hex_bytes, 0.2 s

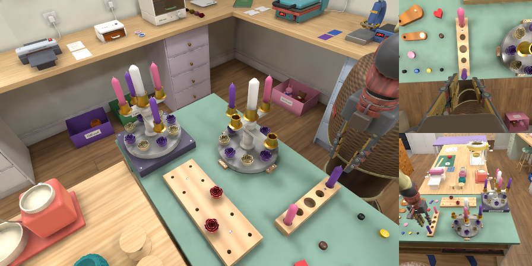R 340 486 382, -1 100 1, -57 -1 82, 37. Camera 639, -5 70 71, 100 7 0

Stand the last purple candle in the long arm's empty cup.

7F77E3995800800800B84
